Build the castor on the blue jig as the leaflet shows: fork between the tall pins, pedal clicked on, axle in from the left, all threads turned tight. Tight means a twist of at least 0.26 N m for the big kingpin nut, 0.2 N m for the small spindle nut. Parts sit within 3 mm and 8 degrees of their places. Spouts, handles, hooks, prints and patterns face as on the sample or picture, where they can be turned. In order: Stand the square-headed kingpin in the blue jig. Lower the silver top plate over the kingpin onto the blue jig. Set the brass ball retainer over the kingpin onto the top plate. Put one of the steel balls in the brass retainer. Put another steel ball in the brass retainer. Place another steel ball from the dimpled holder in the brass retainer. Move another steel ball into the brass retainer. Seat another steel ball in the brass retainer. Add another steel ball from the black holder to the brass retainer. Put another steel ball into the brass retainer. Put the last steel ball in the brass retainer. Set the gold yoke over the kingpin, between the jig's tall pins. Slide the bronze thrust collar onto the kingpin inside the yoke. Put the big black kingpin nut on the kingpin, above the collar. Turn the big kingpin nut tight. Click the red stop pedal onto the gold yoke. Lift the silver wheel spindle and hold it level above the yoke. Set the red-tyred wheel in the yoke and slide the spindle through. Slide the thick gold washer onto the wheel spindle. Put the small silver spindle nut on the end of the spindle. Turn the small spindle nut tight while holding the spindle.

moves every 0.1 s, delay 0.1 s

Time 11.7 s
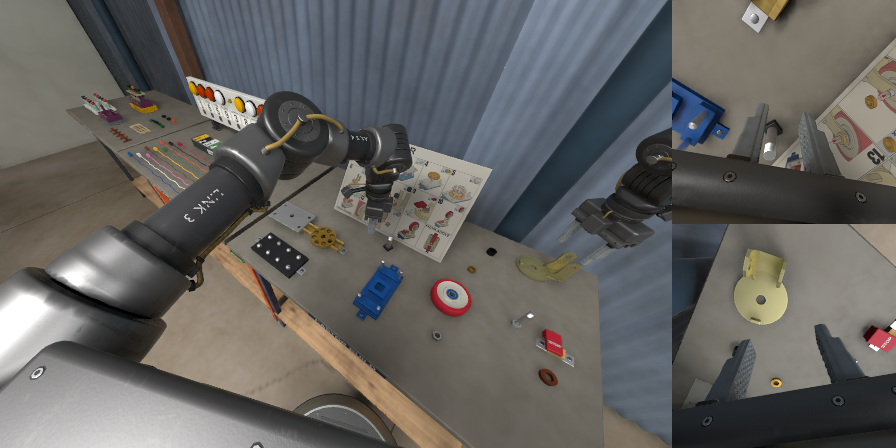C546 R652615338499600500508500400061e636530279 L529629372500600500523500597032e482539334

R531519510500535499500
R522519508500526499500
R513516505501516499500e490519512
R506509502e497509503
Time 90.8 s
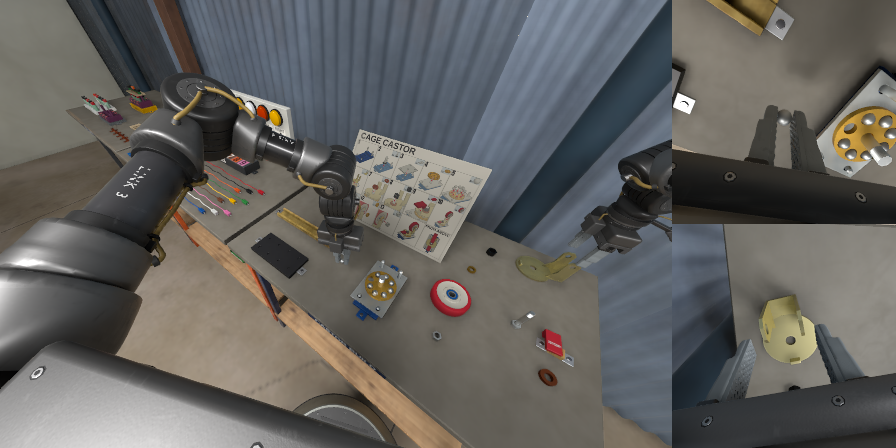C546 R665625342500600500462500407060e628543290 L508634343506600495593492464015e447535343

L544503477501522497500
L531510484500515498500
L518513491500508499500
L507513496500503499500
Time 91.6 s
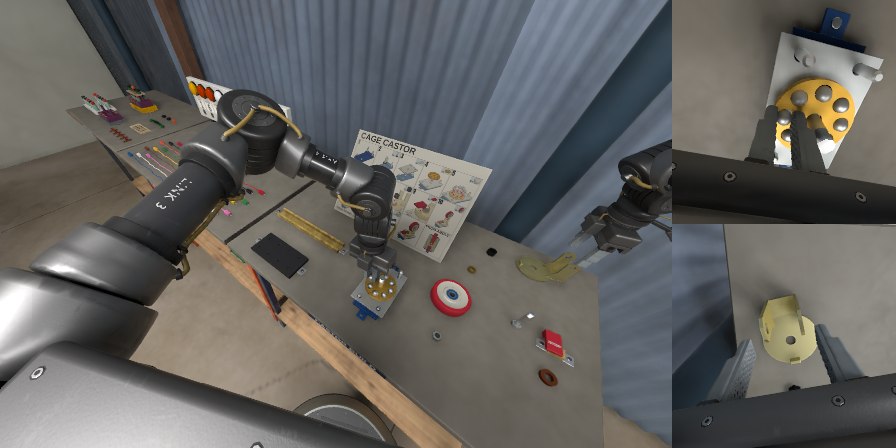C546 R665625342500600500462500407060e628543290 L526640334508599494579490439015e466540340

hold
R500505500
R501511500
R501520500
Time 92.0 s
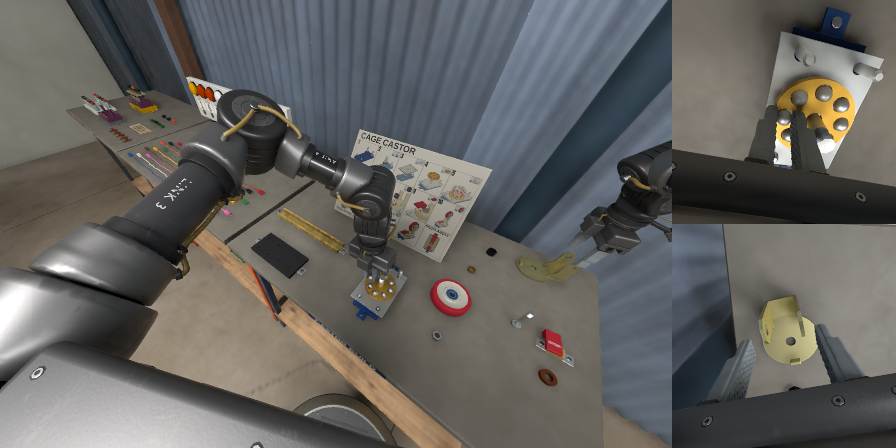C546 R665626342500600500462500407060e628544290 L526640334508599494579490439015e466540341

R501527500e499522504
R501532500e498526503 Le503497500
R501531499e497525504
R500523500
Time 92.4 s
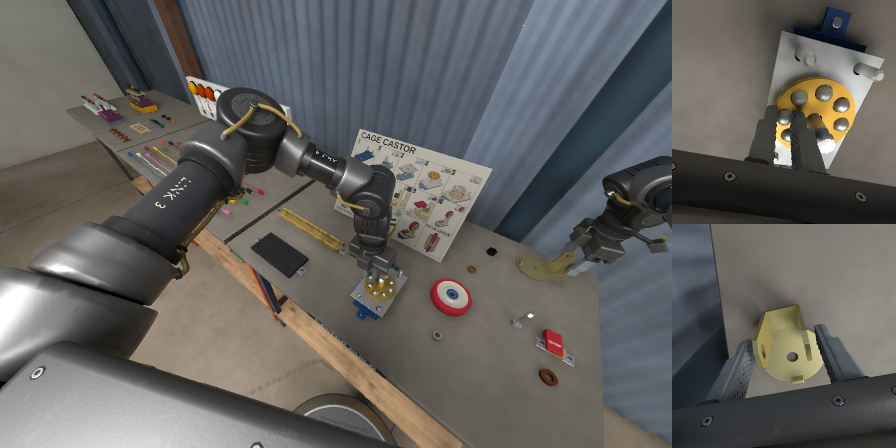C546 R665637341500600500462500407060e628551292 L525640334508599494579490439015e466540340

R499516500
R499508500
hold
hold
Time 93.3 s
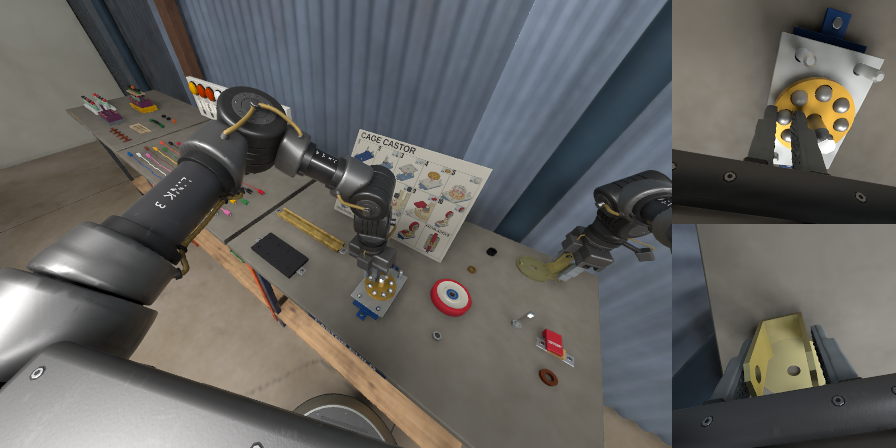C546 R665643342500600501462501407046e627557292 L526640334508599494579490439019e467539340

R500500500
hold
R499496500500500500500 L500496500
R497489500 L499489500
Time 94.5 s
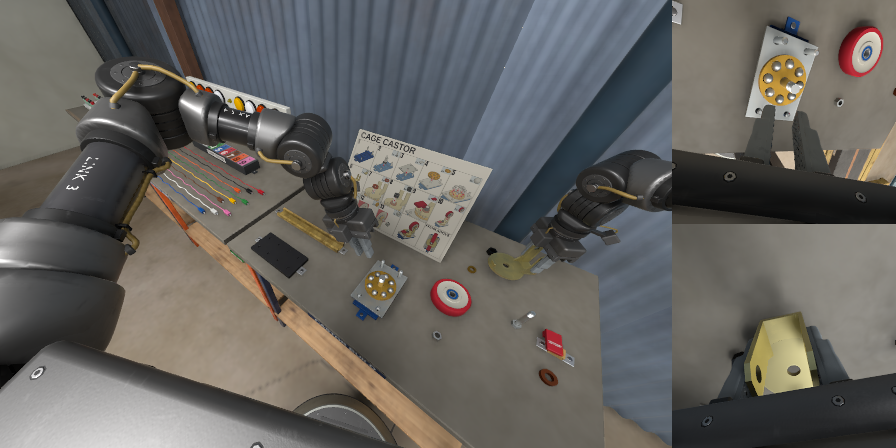C546 R635633341501600500493500400045e635542283 L518609333545588486574454452027e432530342

R445491497500484501500e491491508 L480455496486492468500
R445490497500484501500e488489510 L479455497485493468500
R445490498500484501500 L478455498484494468500
R444490498499484501500 L476454499484494468500
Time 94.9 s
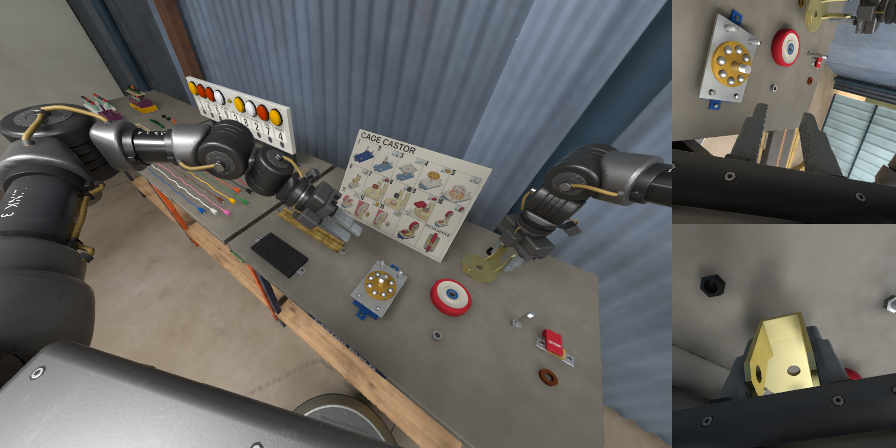C546 R612629340501600501516501401045e632538286 L510591332580556478549418471034e396542334

R445491498500484501500 L477454499484495469500
R445491499500484501500 L479455498484497470500
R446491498500484501500 L487463497487498475500
R445490498499483501500e470490520 L496475497491499483500
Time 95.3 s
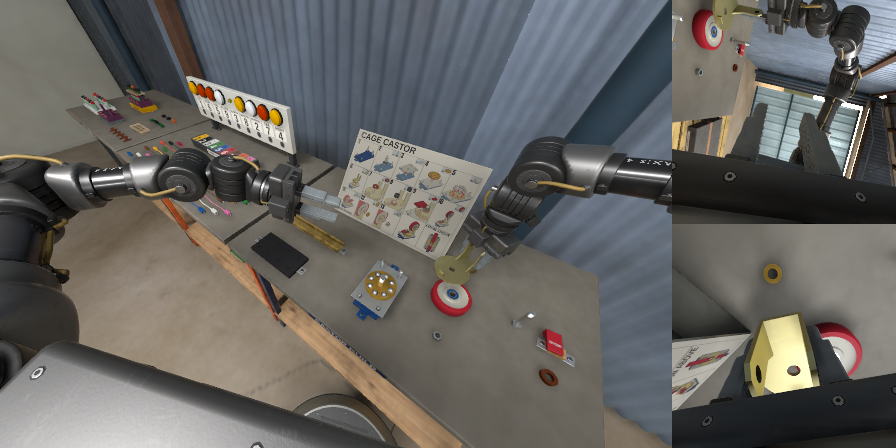C546 R590626340501600501538500407045e624535292 L501572332596513476512401493034e376556322

R446490498499484501500e467490520 L503487498495499490500
R445490498500484501500e466491519
R445491498500484501500e464493518
R445490498500484501500
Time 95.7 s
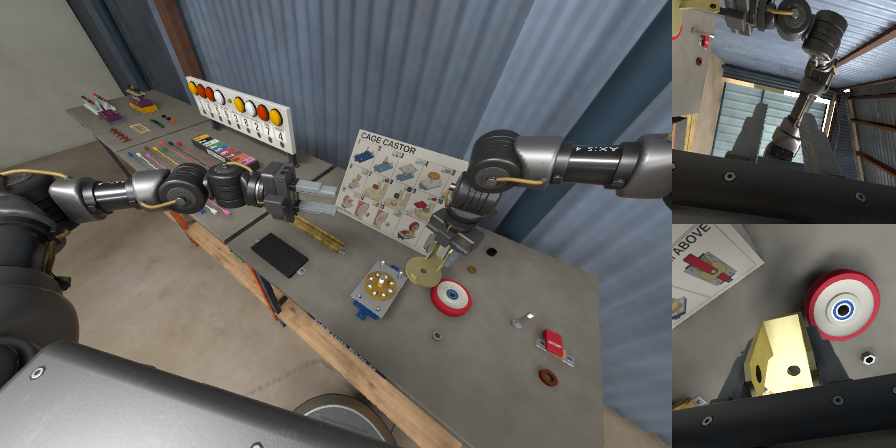C546 R567623339500600500558500419045e611532300 L501568331597500477500400499034e374561319

R445491498500484501500
R447494498500484500500
R457500499500487500500
R471505499500492501500
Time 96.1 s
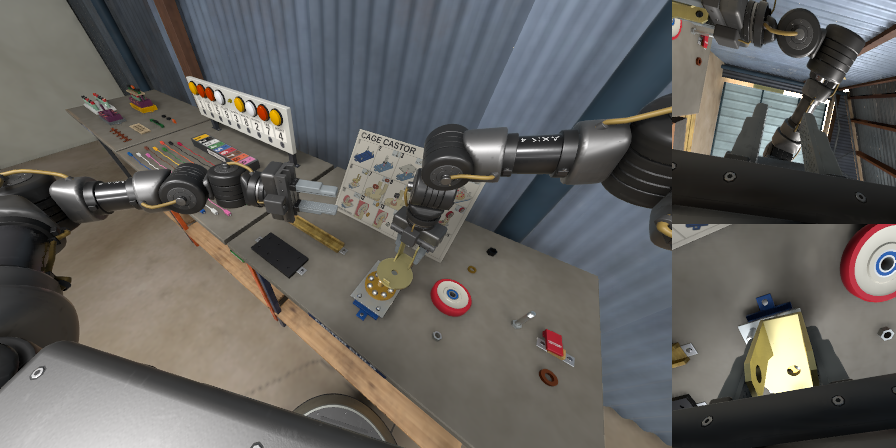C546 R545621338501600501575500434045e596530307 L501568331597500477500400499034e374561319

R487506499500496501500
R496503499
hold
hold
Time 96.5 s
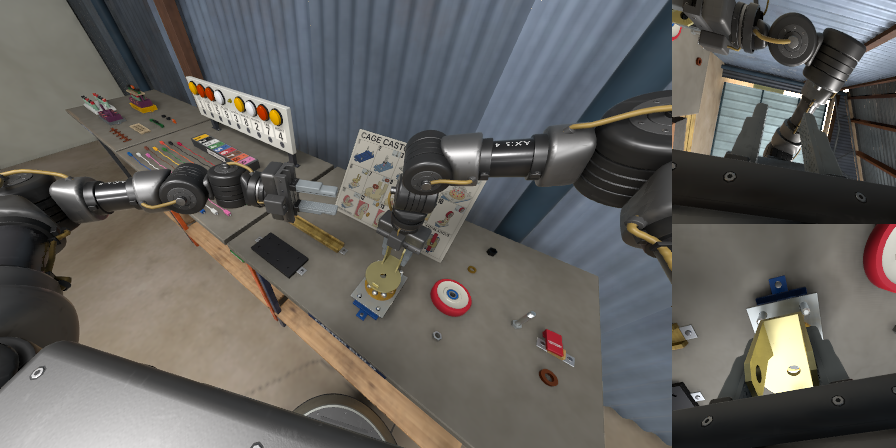C546 R540623338500600501579501438045e589531309 L501568331597500477500400499034e374561319

R500498499499500500500
hold
hold
R501500500
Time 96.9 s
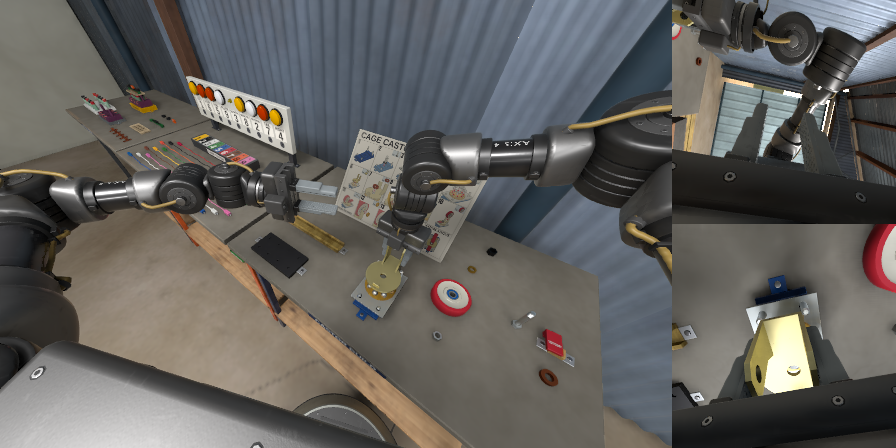C546 R540623338500600500579500438045e589532310 L501568331597500477500400499034e374561319

R501502501499500501500
R500503500
R500502500
R500501499
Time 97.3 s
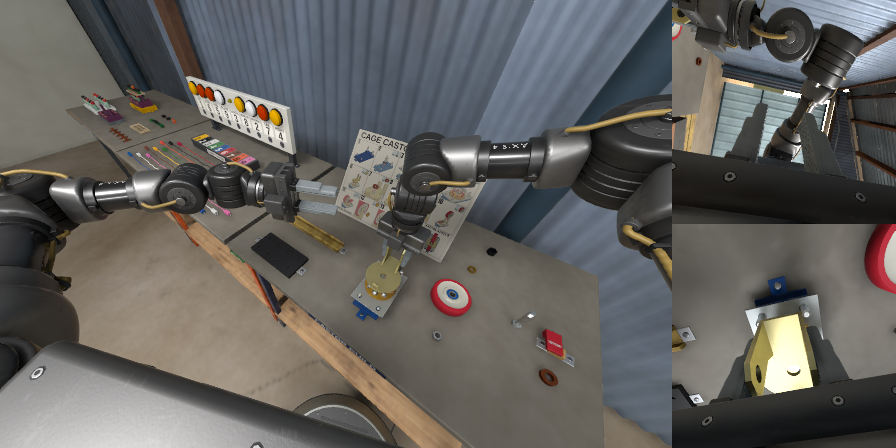C546 R540625339500600500579500438045e589533310 L501568331597500477500400499034e374561319

R500499499
hold
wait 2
R500503500
R500508500
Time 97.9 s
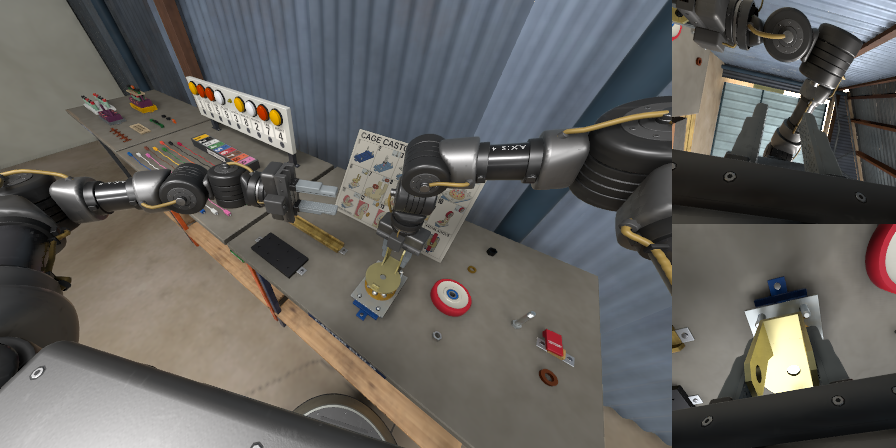C546 R540625339500600500579500438045e589533310 L501568331597500477500400499034e374561319

R500512499
R500514499
R499511499
R499506500
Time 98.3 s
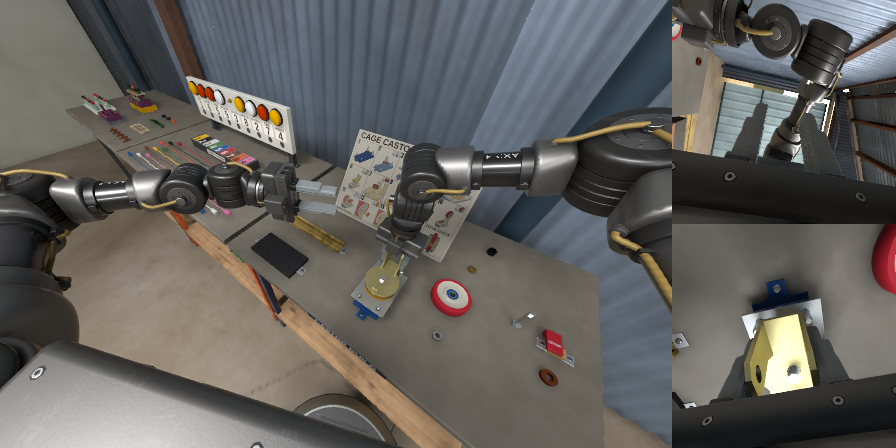C546 R540630339500600500579500438045e589537311 L501568331597500477500400499034e374561319

hold
hold
R500498499500500500500
hold
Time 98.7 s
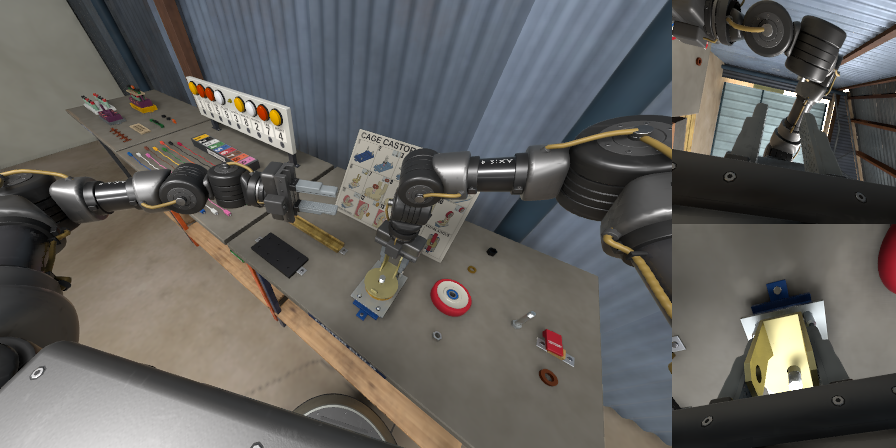C546 R540632339500600500579500438045e588538311 L501568331597500477500400499034e374561320

hold
hold
hold
hold
R500498499
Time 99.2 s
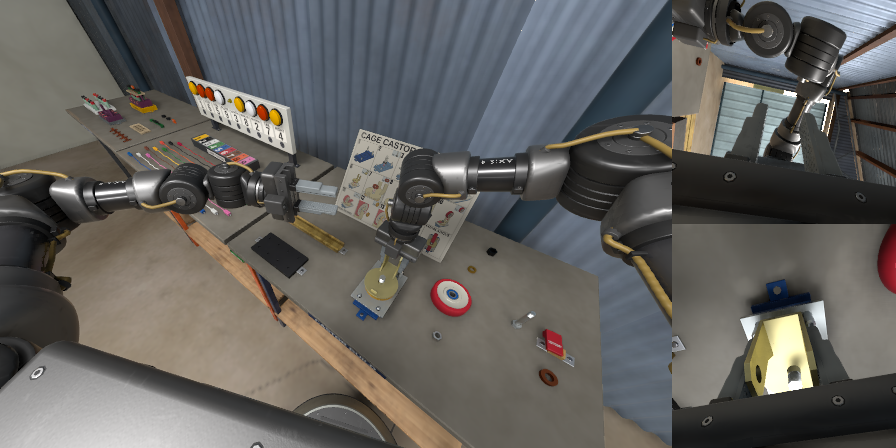C546 R540632339500600500579500438045e588538311 L501568331597500477500400499034e374561319

hold
hold
R500500499500500500510
hold
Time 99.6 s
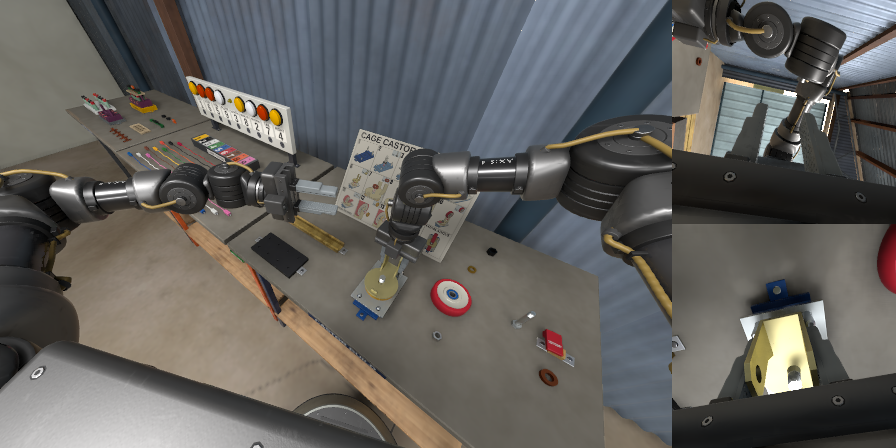C546 R540632339500600500579500438045e588538311 L501568331597500477500400499034e374561319

hold
hold
R500499500
R500492500e498491499
R500482500
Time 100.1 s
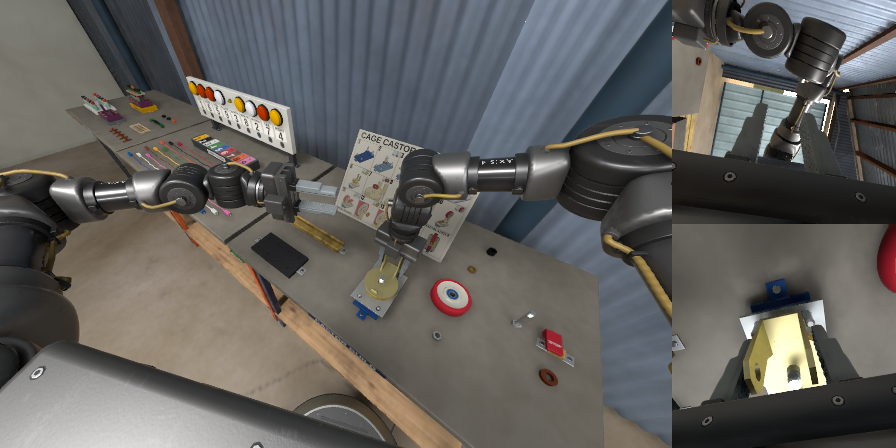C546 R540632339500600500579500438055e588538311 L501568331597500477500400499034e374561320

R500467499
R501455499
R502447498e500453486
R506449495e503453483
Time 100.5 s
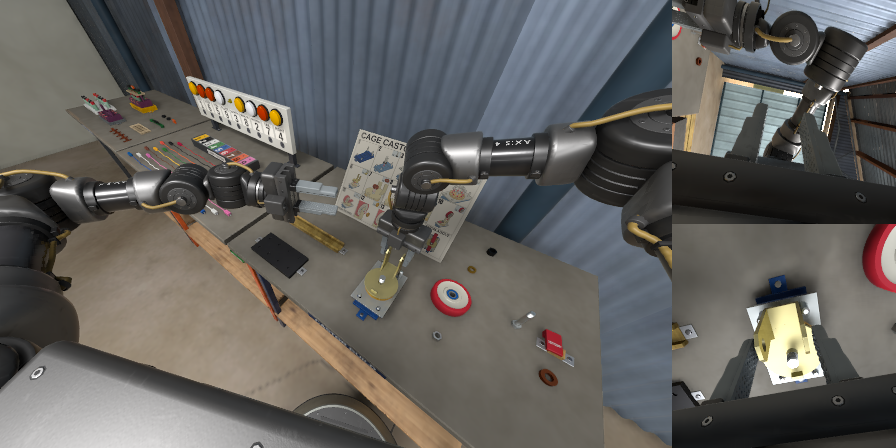C546 R540620338500600500579500439055e589529309 L501568331597500477500400499034e374561320

R519467484500499500500
R533489473500498500491
R543508467
R545516467
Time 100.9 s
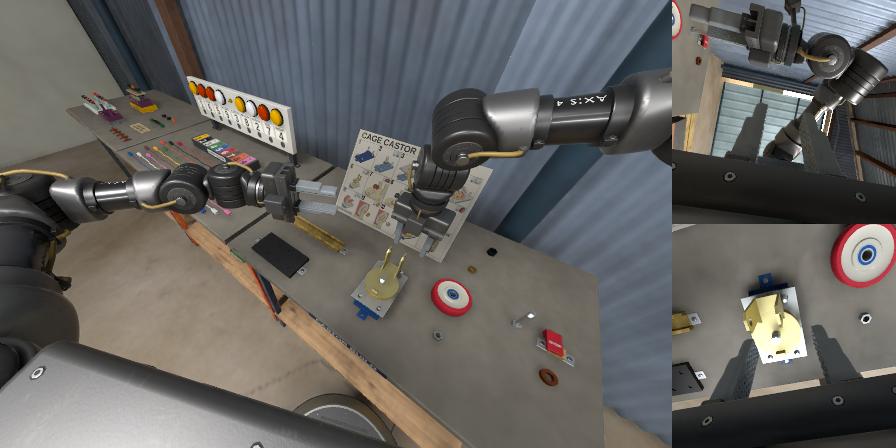C546 R547606333500600501580500440049e597516302 L501568331597500477500400499034e375561320

R542519466499499500500
R540519467e541509479
R540519466500498500500
R541519467500498500500
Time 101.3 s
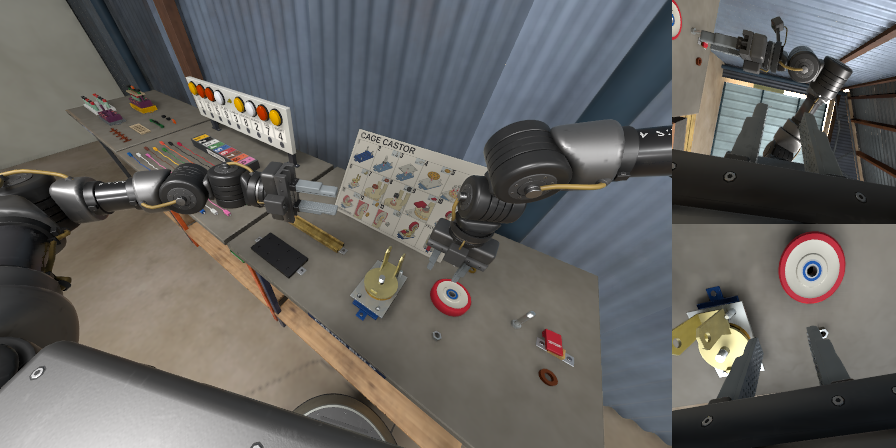C546 R564614319500600500580500441046e615520294 L501568331597500477500400499034e374561320

R542519466
R543519467499499500500
R542519466e536514466
R541519467500499499500e536515463
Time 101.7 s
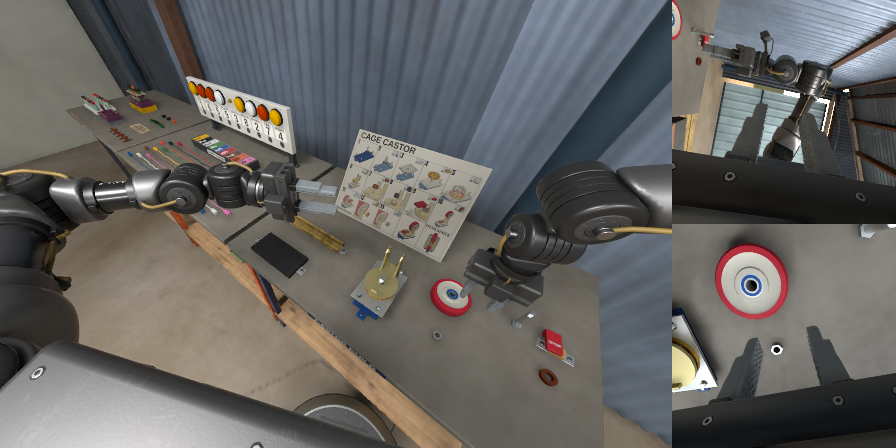C546 R581621305499600500582501442046e632526282 L501568331597500477500400499034e374561320

R540518467500498499500e533518461
R541519466e534520455
R542519467500499500500e531520450
R542519467500499500500
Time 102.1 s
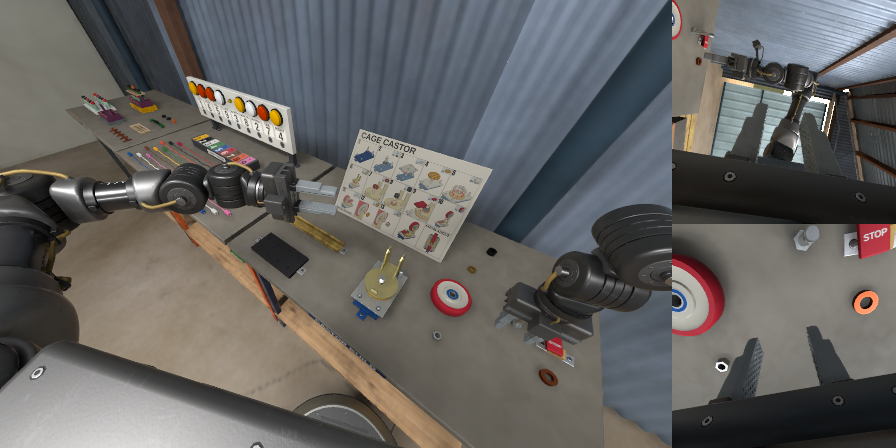C546 R598629291500600500583500444046e647534265 L501568331597500477500400499034e374561320

R539521468
R535522472500499499500
R524521481
R513517490500499500500
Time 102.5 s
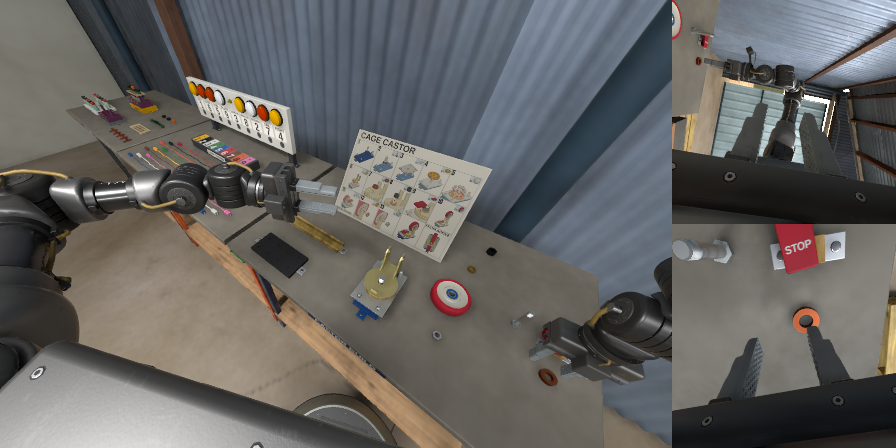C546 R614638279500600500584500445046e657543244 L501568331597500477500400499034e374561320

R505510497
hold
hold
hold
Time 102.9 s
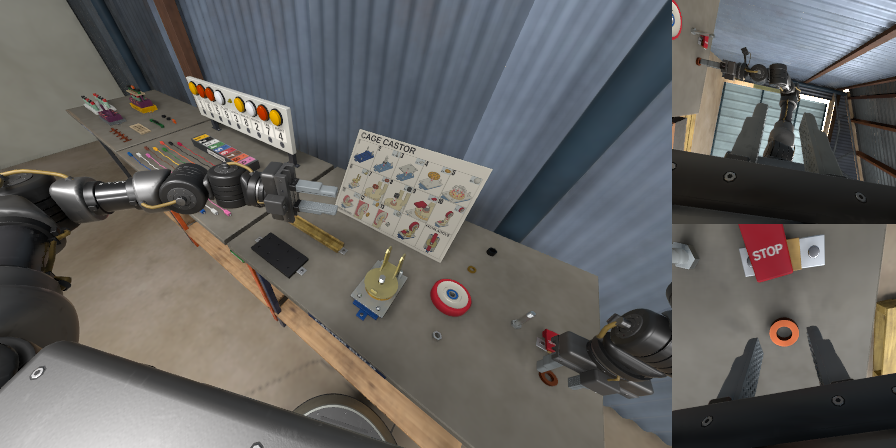C546 R618643276500600500584500446046e658547239 L501568331597500477500400499034e374561320

hold
hold
hold
R500500501
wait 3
R500505500
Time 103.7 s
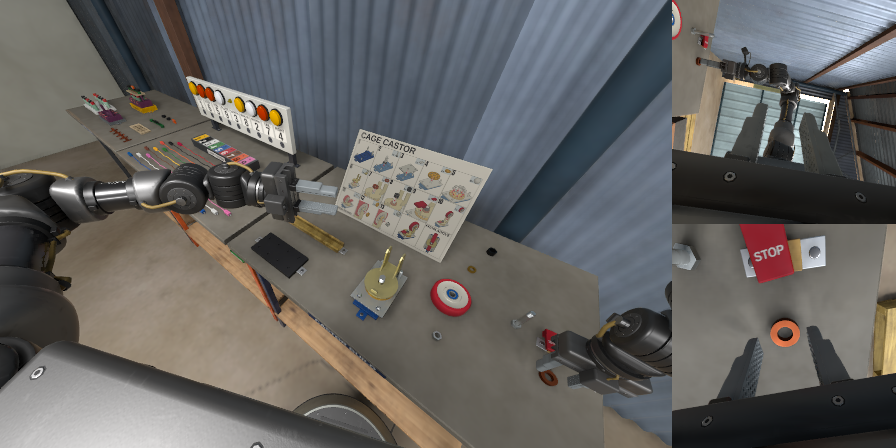C546 R618643276500600500584500446046e658546239 L501568331597500477500400499034e374561320

R500510499
R501513499
R501513499e499510504
R500508500e500507501
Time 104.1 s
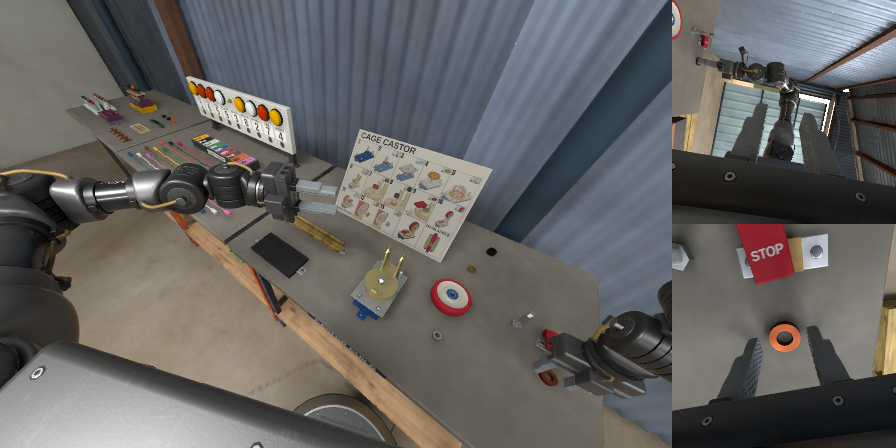C546 R618646276500600500584500446046e658548240 L501568331597500477500400499034e374561320

Re500504501
hold
hold
R500500500500500500480
R500500500
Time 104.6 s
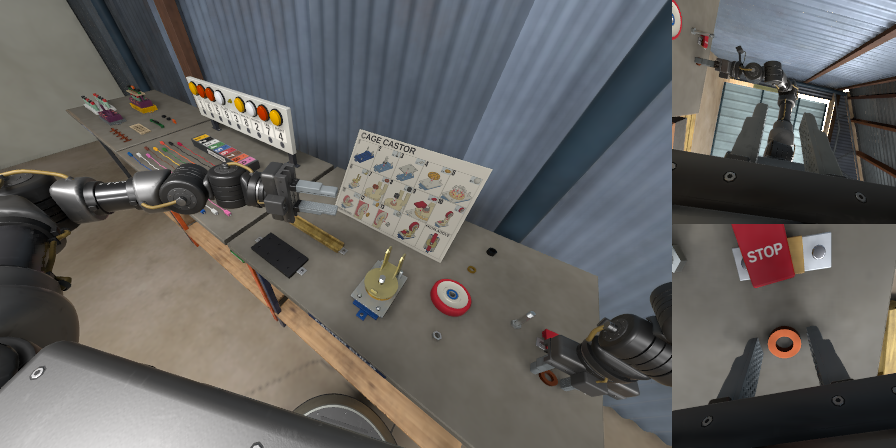C546 R618648276500600500584500446046e658550240 L501568331597500477500400499034e374561320

hold
hold
hold
hold
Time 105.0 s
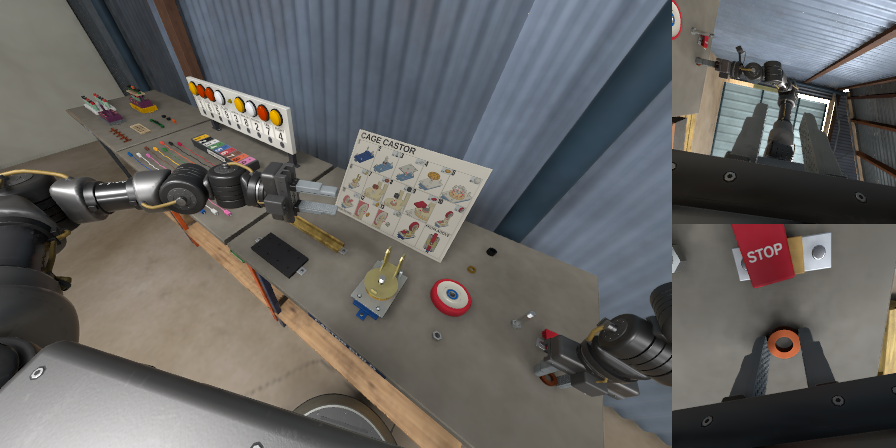C546 R618648276500600500584500446030e658550240 L501568331597500477500400499034e374561320

R499496500
R498489501
R489484507
R474482515500499499500
R462483523500497499500
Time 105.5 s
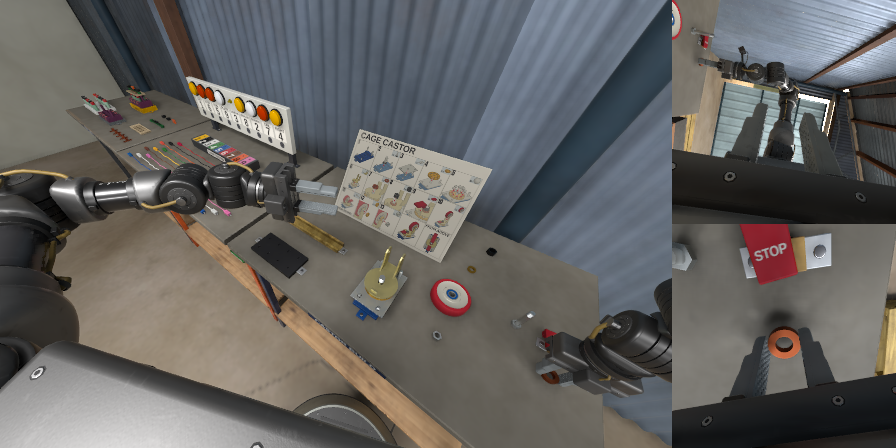C546 R616645277500600500584500446030e657548242 L501568331597500477500400499034e374561320

R456487527499497500500
R454489528499497501500
R454490527e468487556
R454490527500497500500e464488554
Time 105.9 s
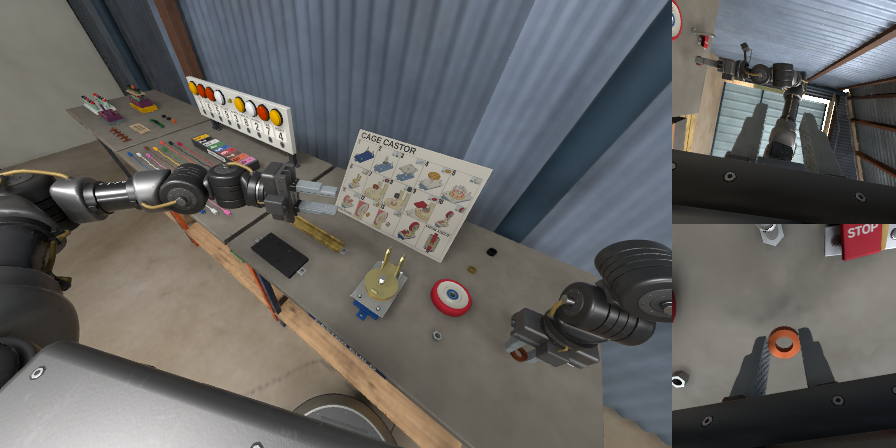C546 R600639287501600500586499449030e649544264 L501568331597500477500400499034e374561319

R454490528501497500500e462488549
R453490528500497500500e460490545
R453490529500498500500e459489541
R454491527500498500500e456491537
